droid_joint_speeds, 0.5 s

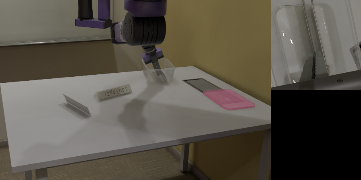R joints 49 77 90 44 86 58 -31, 474 -739 44, -23 -37 -90, -80 -45 39, 3. Torso joints 359. Camera -100 1165 645, 33 -88 -34, -93 -36 3

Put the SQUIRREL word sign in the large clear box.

[-0.03, 0.01, 0.01, 0.05, 0.00, 0.01, -0.02, 0.87, 0.000]
